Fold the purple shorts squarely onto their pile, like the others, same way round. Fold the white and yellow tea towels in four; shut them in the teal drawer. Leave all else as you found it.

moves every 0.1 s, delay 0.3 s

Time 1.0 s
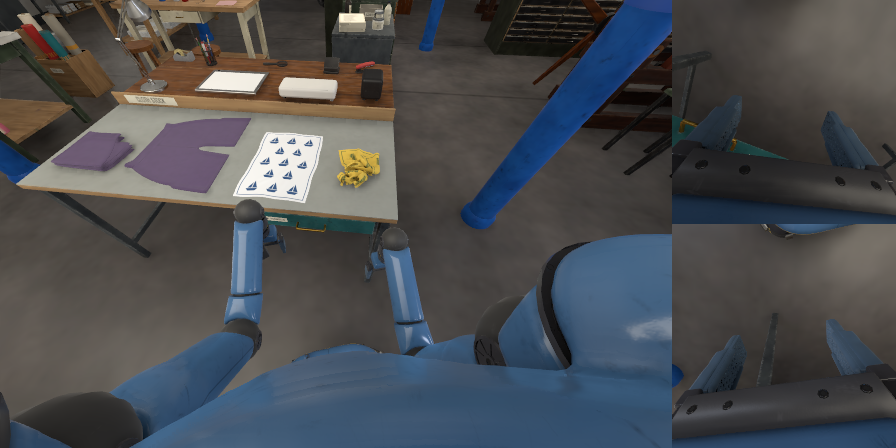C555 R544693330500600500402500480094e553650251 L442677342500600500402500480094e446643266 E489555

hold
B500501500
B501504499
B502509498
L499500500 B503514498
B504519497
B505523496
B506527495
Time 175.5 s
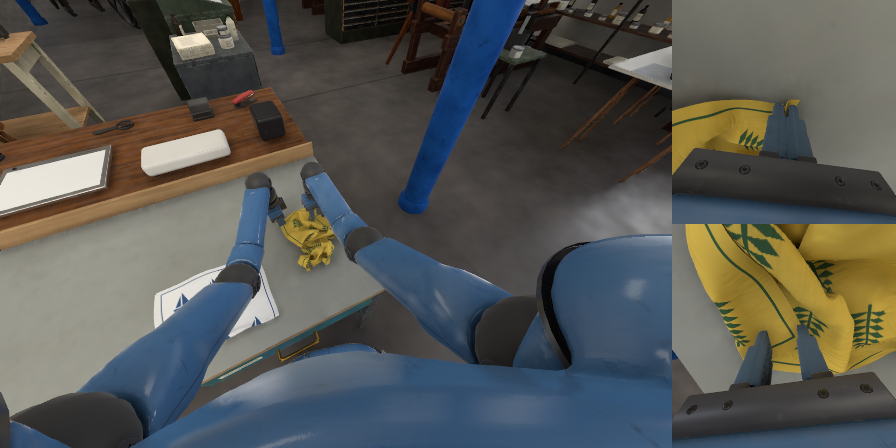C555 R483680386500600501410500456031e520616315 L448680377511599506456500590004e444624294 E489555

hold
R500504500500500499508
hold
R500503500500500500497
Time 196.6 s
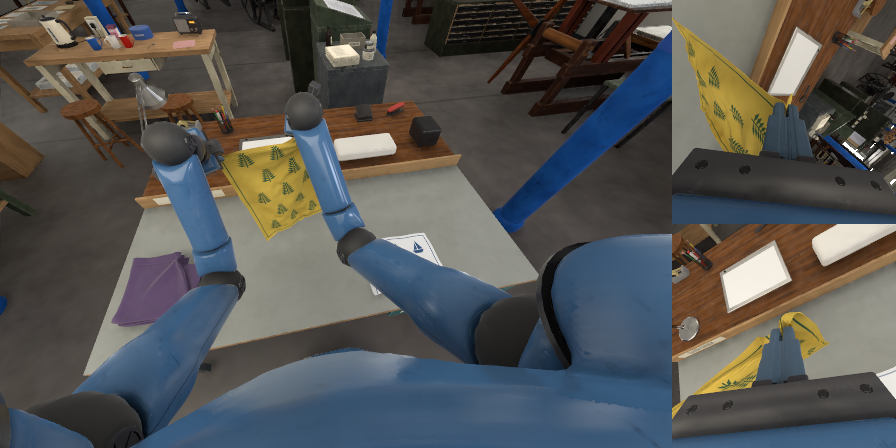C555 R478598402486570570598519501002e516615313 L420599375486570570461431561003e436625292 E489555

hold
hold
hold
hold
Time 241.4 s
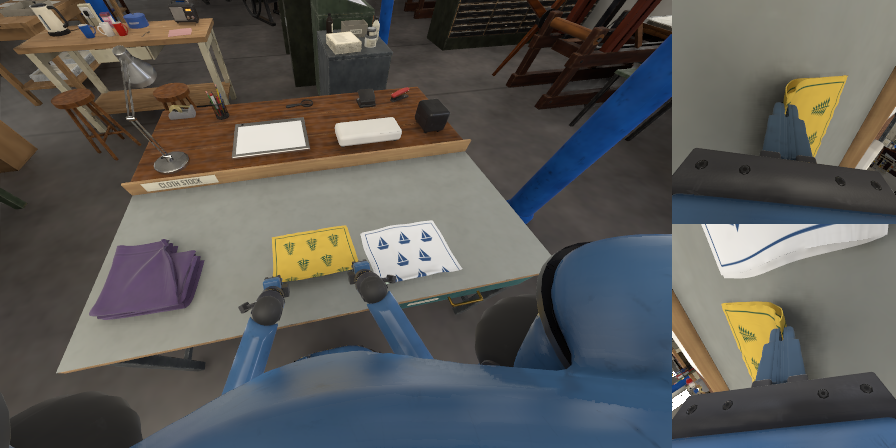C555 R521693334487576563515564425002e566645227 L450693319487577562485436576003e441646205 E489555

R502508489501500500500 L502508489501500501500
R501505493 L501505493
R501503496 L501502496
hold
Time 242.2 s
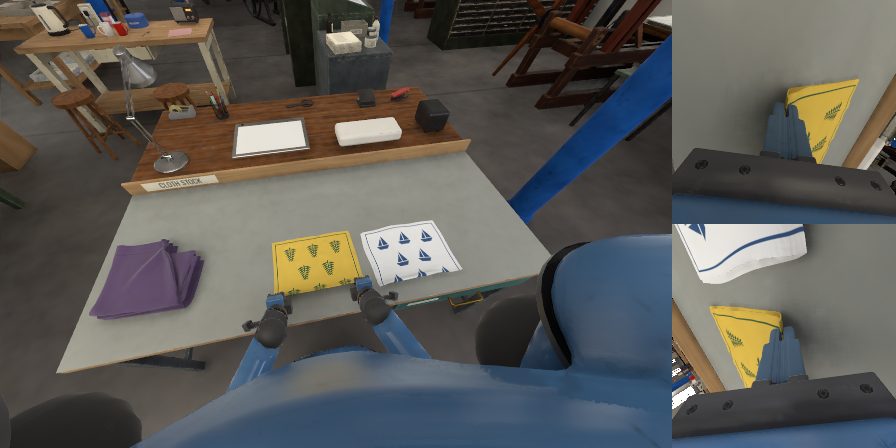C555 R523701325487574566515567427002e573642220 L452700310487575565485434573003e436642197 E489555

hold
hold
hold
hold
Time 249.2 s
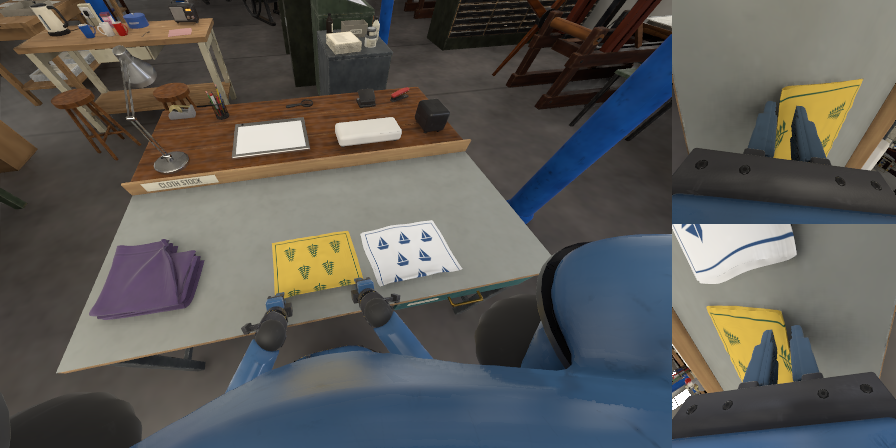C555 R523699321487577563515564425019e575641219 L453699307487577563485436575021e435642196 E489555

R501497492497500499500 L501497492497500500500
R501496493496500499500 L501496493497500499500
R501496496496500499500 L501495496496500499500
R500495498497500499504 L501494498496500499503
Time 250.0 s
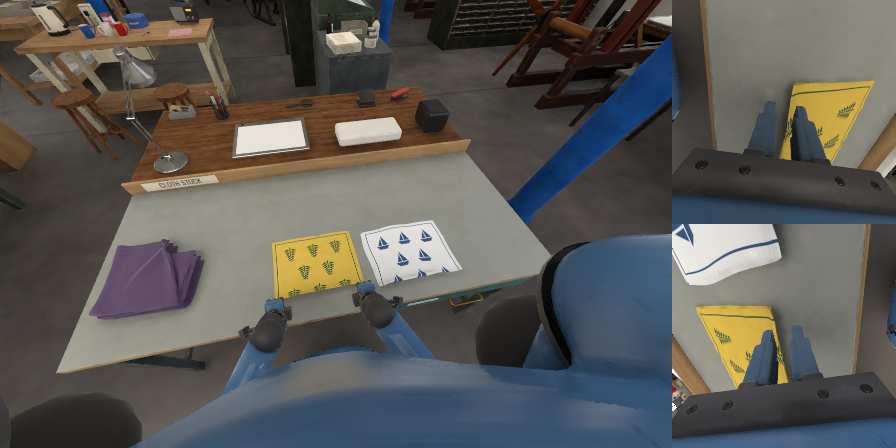C555 R524696316489583555516556419019e577640218 L454696302489583554483444582023e434641194 E489555

R500487501496500499500 L500487501496500499500
R500486501497500499500 L499487502497500499503
R500487501498500499500 L499488501497500500500
R500490501498500500500 L500490501
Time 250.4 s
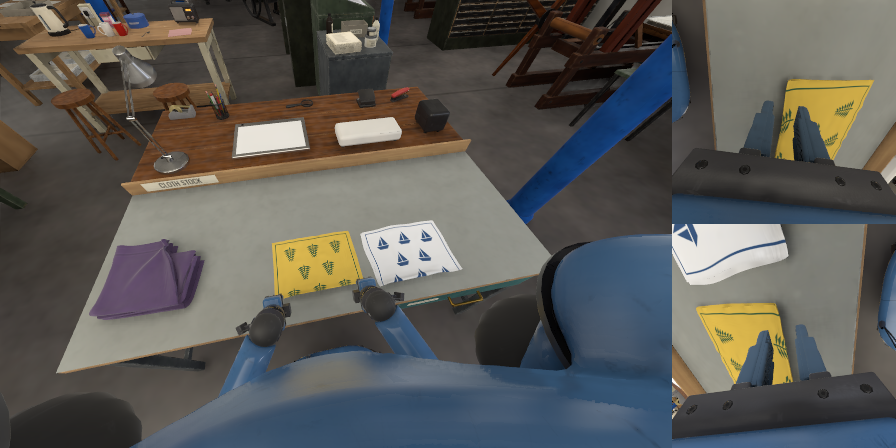C555 R524691316490586550517551416028e574641219 L454691302490586550483449585026e436642196 E489555

R500493501498500500500 L500493501499500499500
R500496501 L500495501499500499500
R500498501
hold
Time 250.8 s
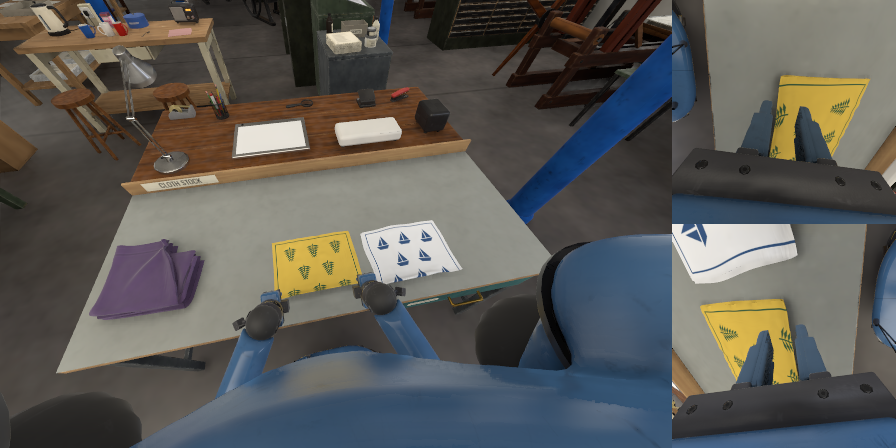C555 R524686316490588547517548414028e572642221 L454686302490588547483452586029e437643198 E489555

hold
hold
R500499501499501501500 L499499501500499500500
R500499502499503502500 L498498504500497499500
R500499505499506503500 L497497508500495498500
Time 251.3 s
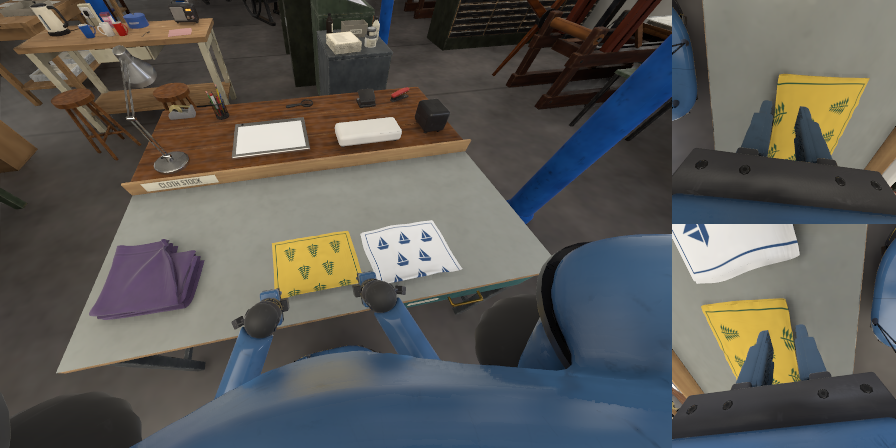C555 R524685316490588546517547414028e571642221 L454685302491588546483453587029e438643199 E489555

R501499508498508505500 L495497511499492497503
R501497511497511507500 L493495515499489496500
R501496513497513508500 L493493518500487495500
R501497514496514509500 L492493519500486495500
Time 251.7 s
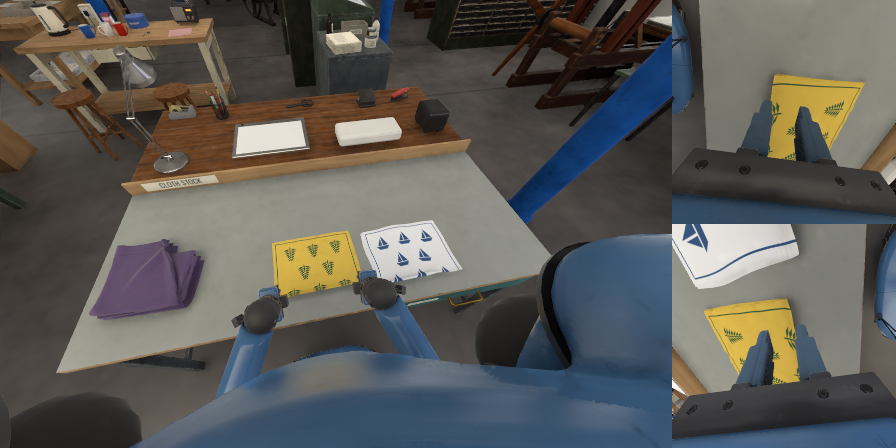C555 R524685318490588546510546412028e570643222 L453685305490589545477454586029e439644201 E489555

R501497513496515509503 L492494519499486495500
R502496513496515509500 L492493519499486495500
R502497514496514509500 L492493519500486495500
R501497514497514509500 L492493519500486495503
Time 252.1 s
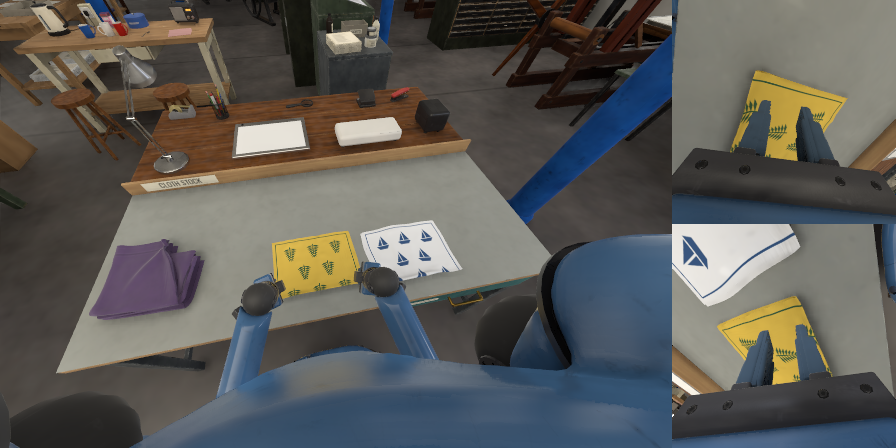C555 R525684324487589543486541410028e565645226 L450682313488590542456457579032e443647210 E489555

R501496513497515509500 L492493519500486495500
R501496514496515509500 L492493519500486495500
R501496514496514509500 L492493519499486495500
R502496514496514509500 L492494519499486495500
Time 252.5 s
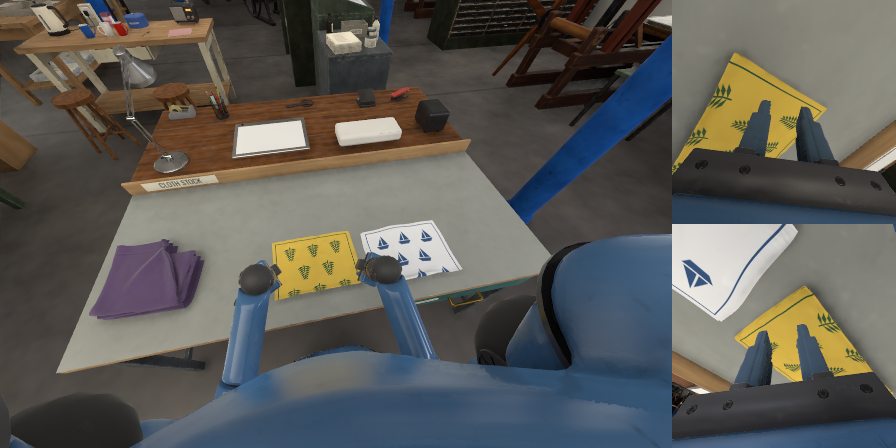C555 R525682330484590541461533414031e560647231 L446679321487591539437462568034e446649221 E489555

R501497514497514509500 L492493519500486495500
R501497514497515509500 L492493519500486495500
R501496514496515509500 L493493518500486495503
R501496514496514509500 L492493518500486495500
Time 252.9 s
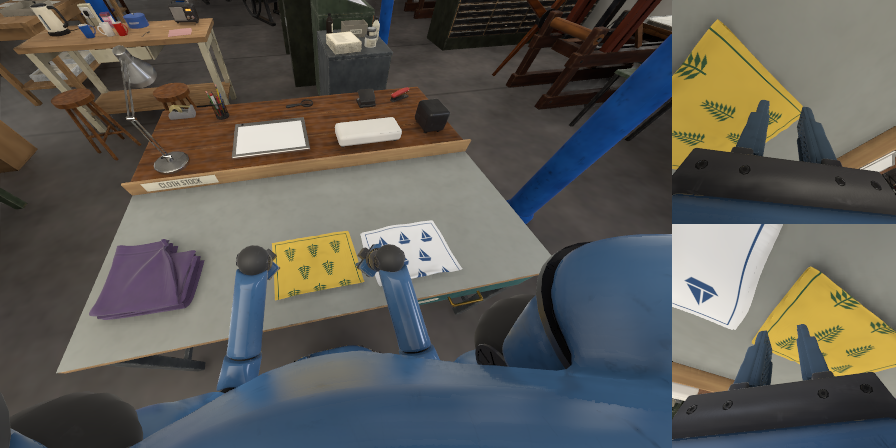C555 R526681336481590540438520424031e557648237 L442676330486593535421468552035e447650233 E489555

R501496514497514509500 L492494519499486495504
R502496514497514508500 L493494519499486495500
R502496513496514509500 L493493519500486495500
R501496514496515509500 L492493519500487495500
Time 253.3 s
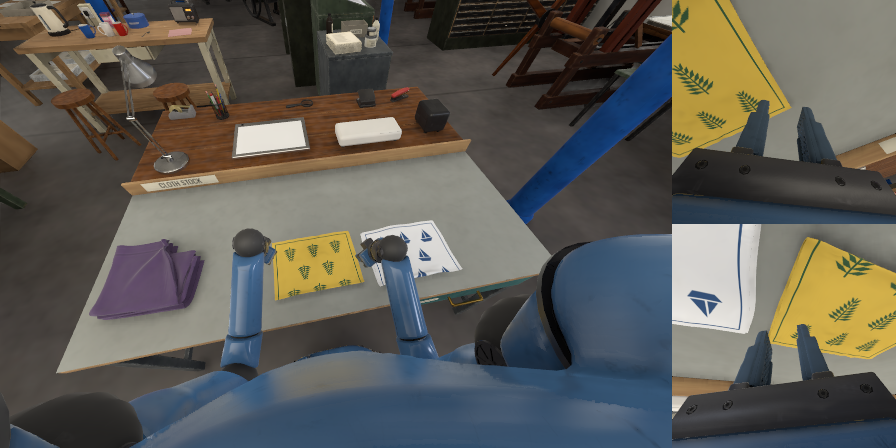C555 R526679342477589540421507439031e554649243 L439673338486594532409475534035e447649244 E489555

R501496514496515509500 L492493518500487494500
R501496514497514509500 L493493518500486494500
R501496514497514509500 L493493519500486495503
R501496514496514509500 L493493519499486495500
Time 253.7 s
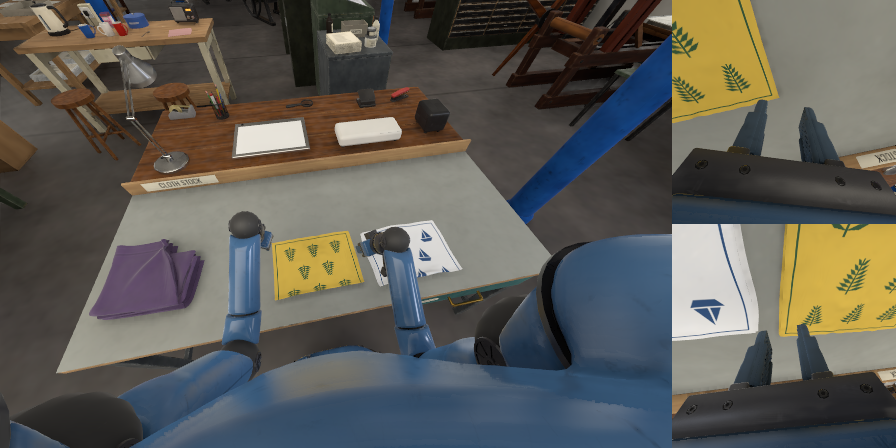C555 R527678349474588540409492459031e553650249 L436671347487595528402483514039e446646255 E489555

R502496514496514509500 L493493519499486495504
R502496514496515509500 L493493519500486495500
R502496514496515509500 L493493519500486495500
R501495514497514509500 L492493519500486495500
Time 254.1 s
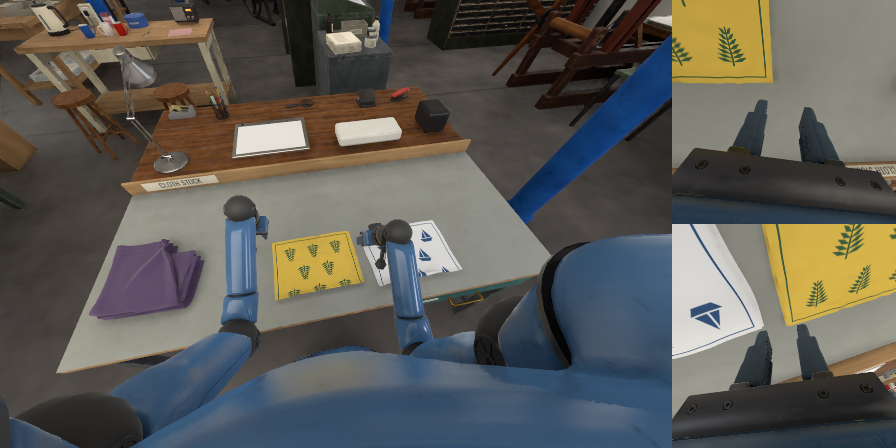C555 R528676355470586541405477480031e552650254 L432668355490596525401491492039e444642266 E489555

R501496514497514509500 L492493519500486495500
R501496515497514508500 L493493518500486495500
R502496514497514508500 L493493518500487495503
R502497511497512508500 L494494516500489496500
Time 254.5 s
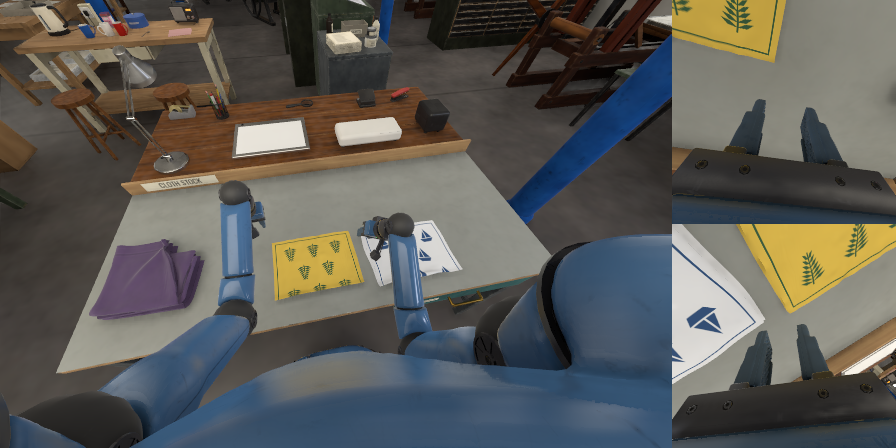C555 R528674361468584543407463503031e552649259 L429665364492597522404499470043e442637276 E489555

R501497509498509506500 L495495512500491497500
R500498506498506504500 L497496508500494497500
R500498503499504502500 L499497505500497498500
hold
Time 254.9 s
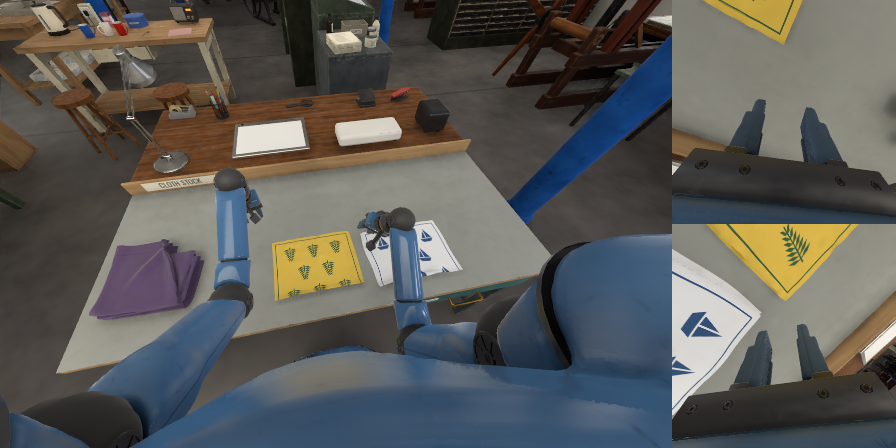C555 R529673367466582545415453523031e552649264 L426662371495598520412505453046e440632284 E489555

hold
hold
hold
hold
B500499494
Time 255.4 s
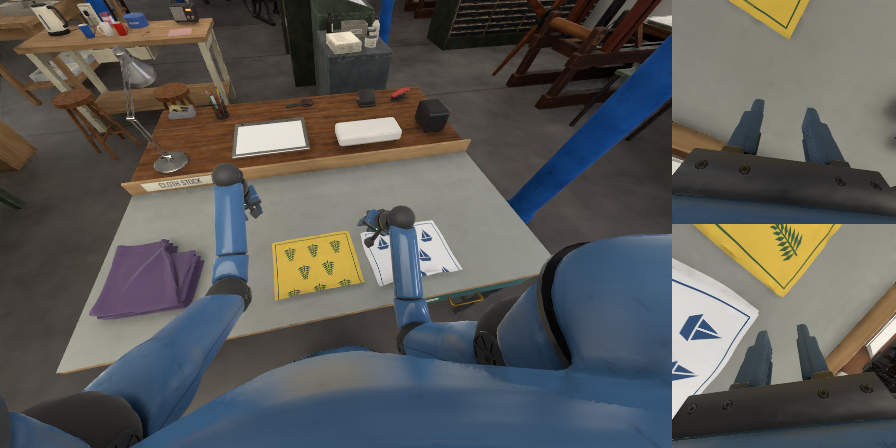C555 R529672368466582546418451528031e552649265 L426661373496598520414507449046e439630287 E489555

R500500500 B499498484
B499497472
B498495462
B497494452
B497493443
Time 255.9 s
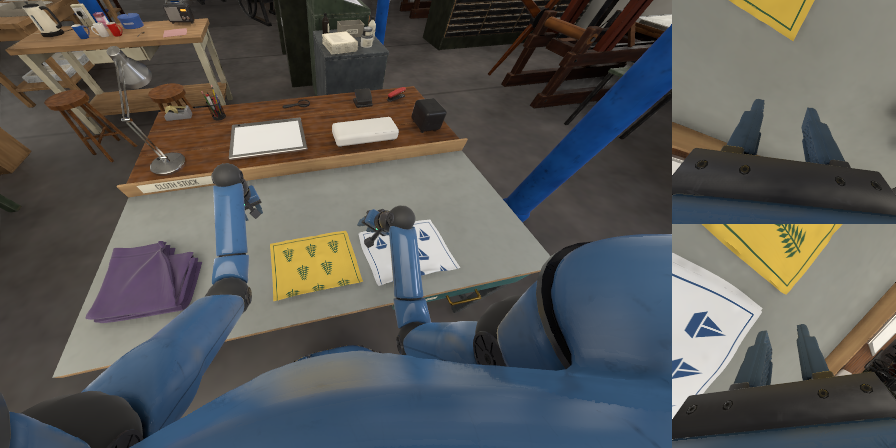C555 R529672368467582546417451528031e553649265 L426661373496598520414507449046e440630287 E489555

B497493436
B496492431
B496491427
B496491424
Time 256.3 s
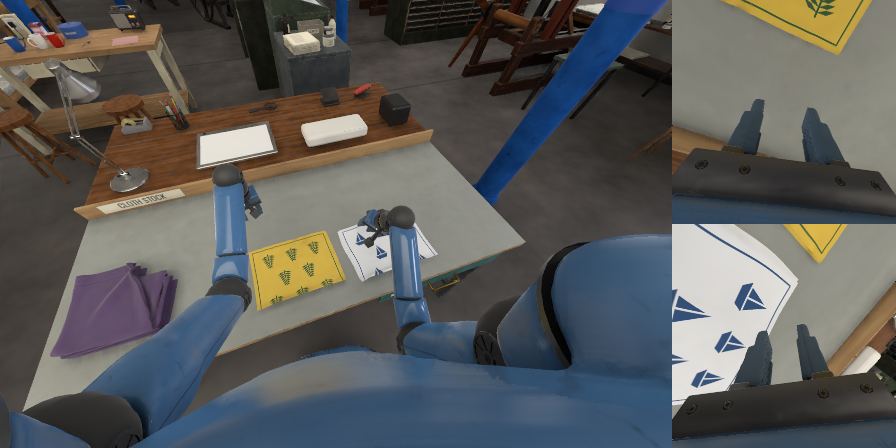C556 R529673368466582546417451528031e552649265 L426661373496598520414507449046e439630287 E489555

B496491423
B496491425
B496491428
B496492432
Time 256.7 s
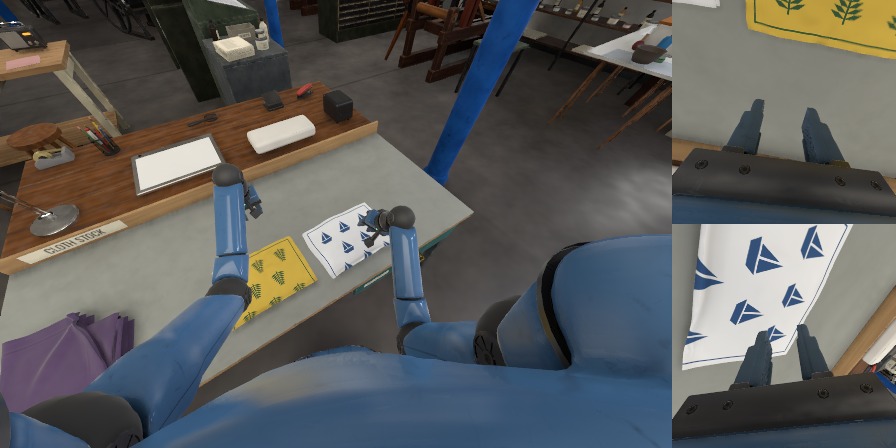C555 R529672368466582546417451528031e552649265 L426661373496598520414507449046e439630287 E489555

B497493438
B497494446
B498494455
B498495464
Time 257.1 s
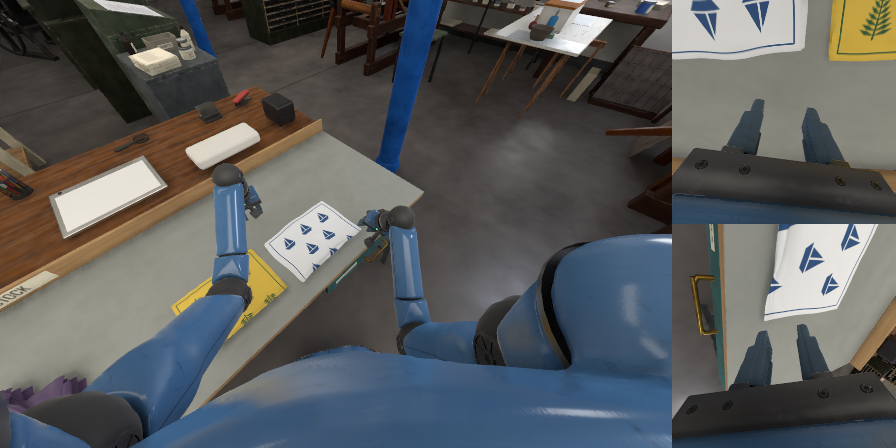C556 R529673368466582546418451528031e552649265 L426661373496598520414507449046e439630287 E489555

B499497475
L499500500 B499499486
hold
hold
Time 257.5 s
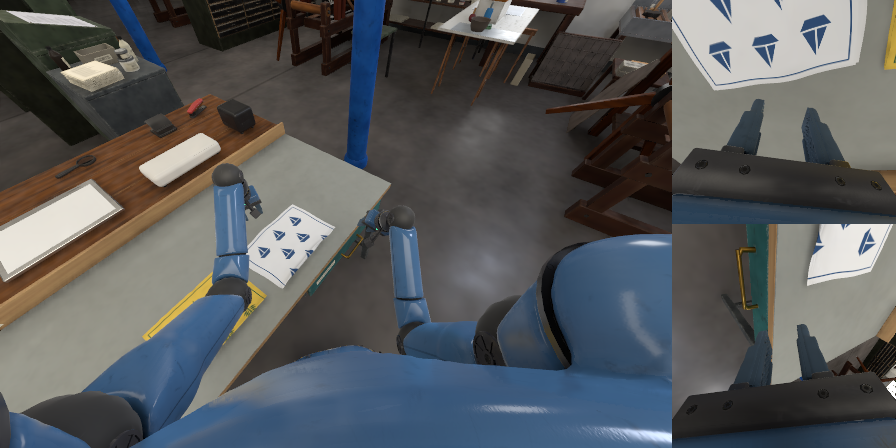C555 R529672368466582546418451528031e552649265 L426661373496598520414507449046e439630287 E489555

hold
hold
hold
hold
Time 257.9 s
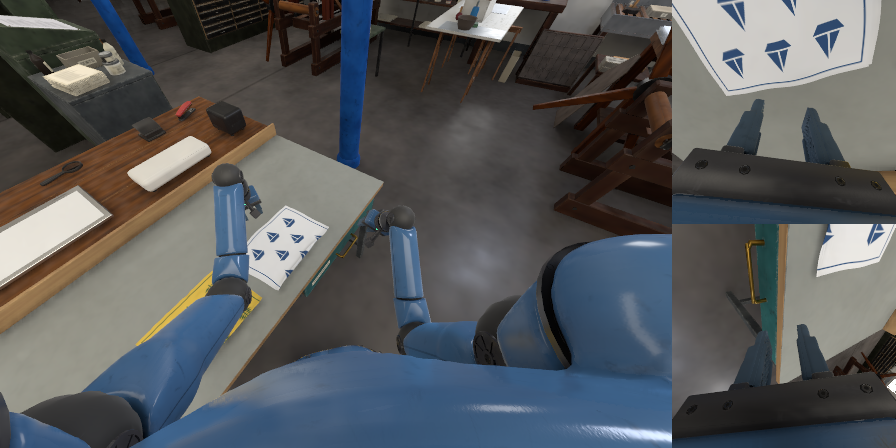C555 R529672368466582546418451528031e552649265 L425661373496598520414507449046e439630287 E489555

R500503500e500504500 L500503500e500504500
R500510500e500510500 L499510500e500510500
R499517500e500517500 L499517500e500517500
R500522500e500521499 L500523500e500521499
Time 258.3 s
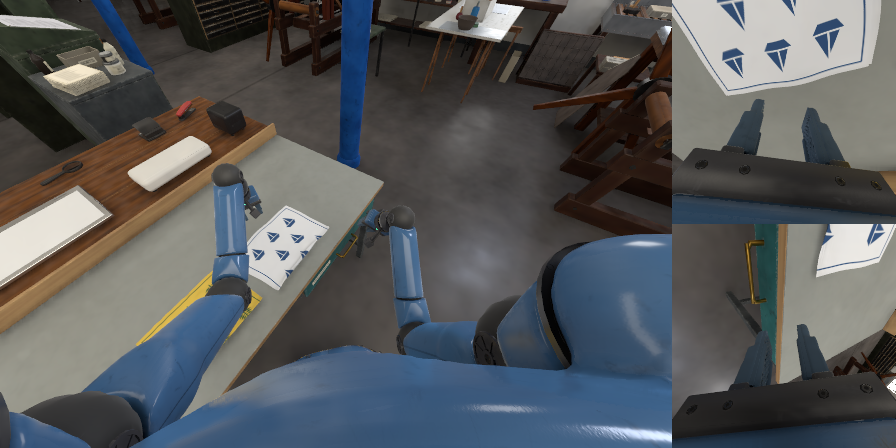C555 R529673368466582546417451528031e552649265 L426661373496598520414507449046e439630287 E489555

R500526500e500521498 L501526500e500522498
R500523500e500520499 L501522500e500521499
R500520499e500520499 L500520499e500520500
R500518499e500520500 L500519499e500520500
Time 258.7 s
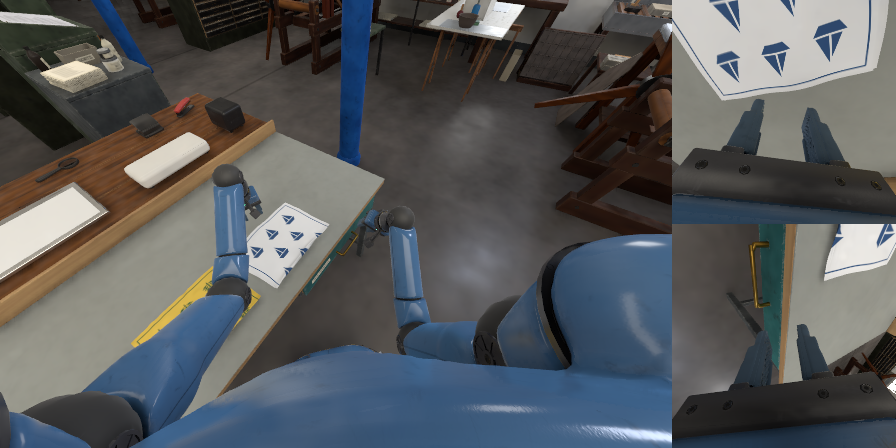C555 R529673369466582546417451528031e552649265 L426662373496598520414507449046e439630287 E489555

R500519500e500520500 L500519500e500520500
R500520500e500520500 L500519500e500520500
R500519500e500520500 L500519500e500520500
R500517500e500520501 L500517500e500519501
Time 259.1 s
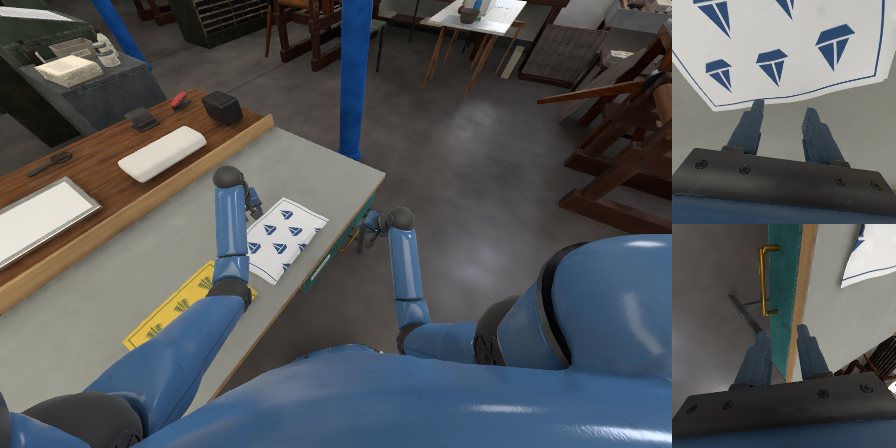C555 R529674368466582546417451528031e552649265 L426663373496598520414507449046e439630286 E489555

R500513500e500520502 L500513500e500519502
R500506499 L500506500
hold
hold
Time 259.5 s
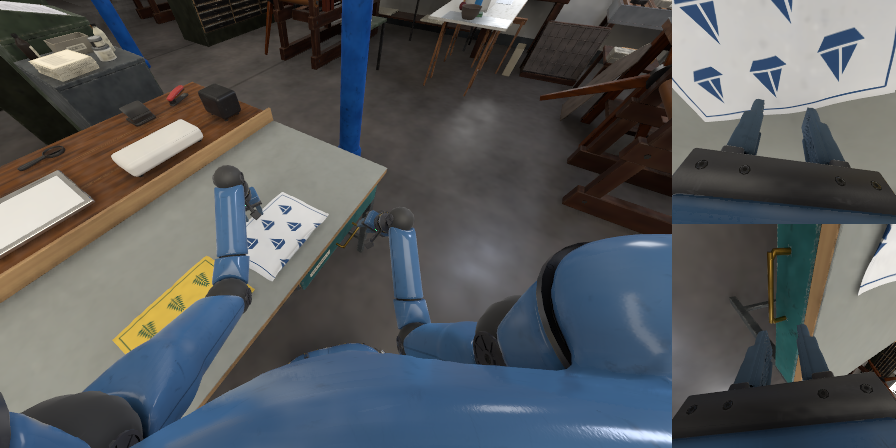C555 R529674368466582546417451528031e552649265 L426663373496598520414507449046e439630286 E489555

hold
hold
R500501501500500501500
R500502501500500502500
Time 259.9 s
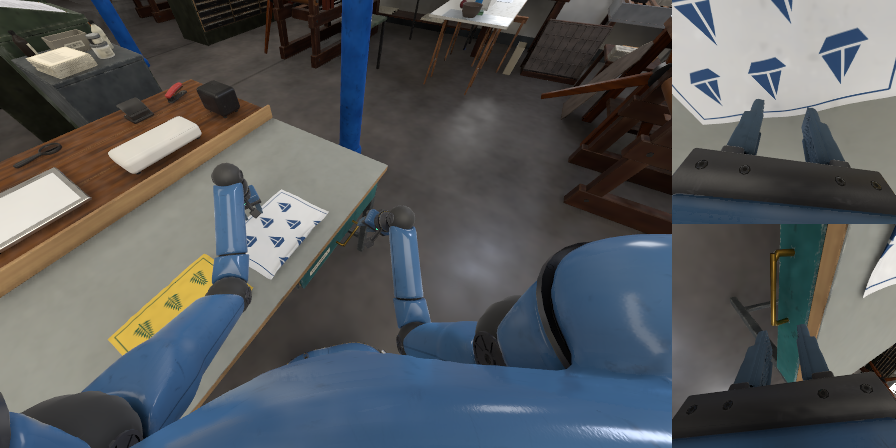C555 R529672368466582546417451528031e552649265 L426661374496598520414507449046e439630287 E489555

R500503500499500504500
R499505500499501506500 L500500499
R498507501499501508500
R498509501498501509500
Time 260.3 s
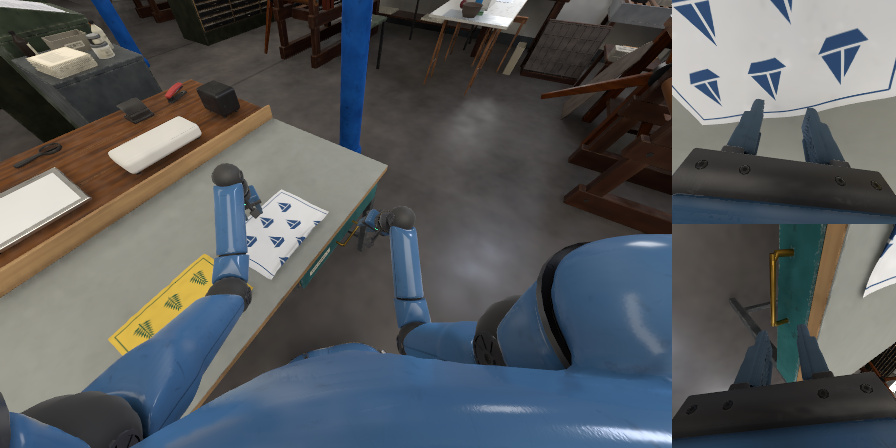C555 R529673369465582546418450528031e552649265 L426661373496598520414507449046e439630287 E489555

R498511502498501510500
R498512503498501510500
R497513502498501510500
R497513502498501510500
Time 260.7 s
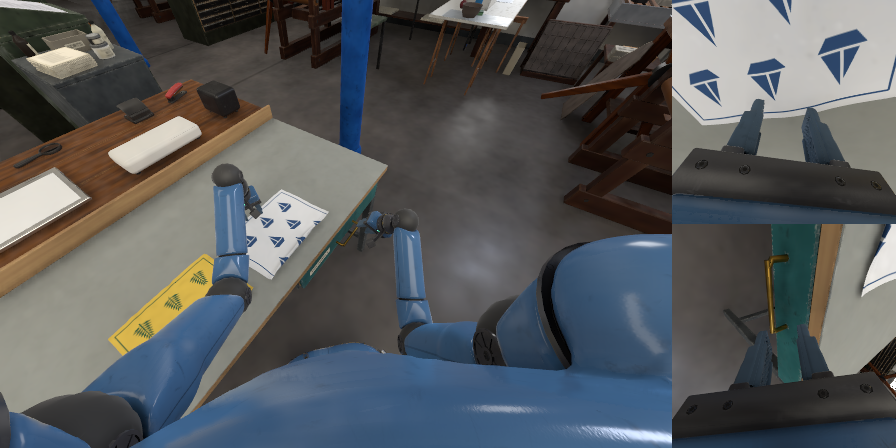C555 R528676369457578545425441530031e553649265 L426661373496598520414507449046e439630287 E489555

R497514502498501510500
R497515502499501510503
R497516502500501510500
R496517503501501510500
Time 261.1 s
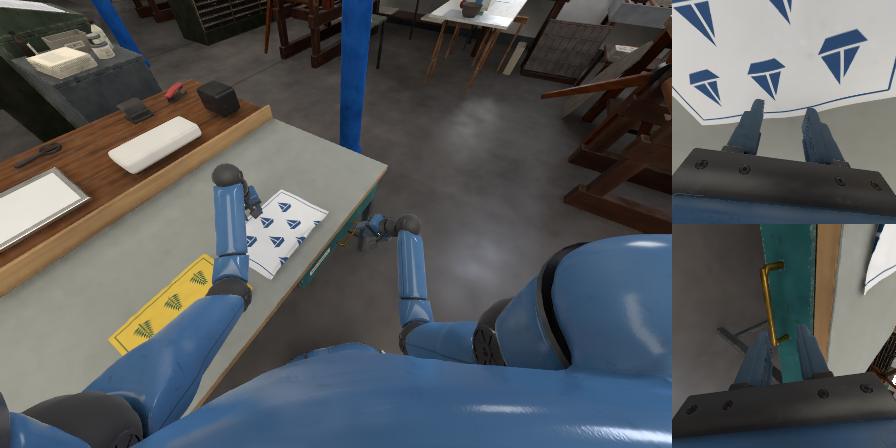C555 R527681370447573543434432533031e554649265 L426661373496598520414507449046e439630287 E489555

R496518503503500510500
R496518503504500509500
R496517503504500507500
R497514503504500505500
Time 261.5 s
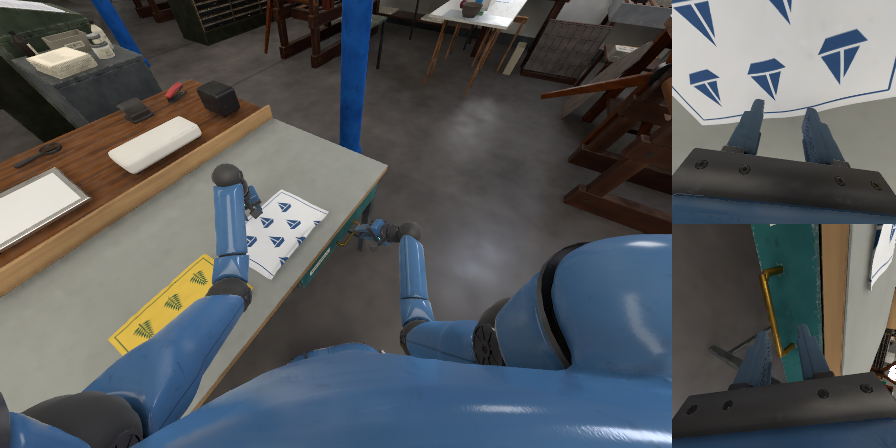C555 R525689371435563544447422534034e554648266 L426661373496598520414507449046e439630287 E489555

R498509502503501503500
R499505501502501502500
R499502500
hold
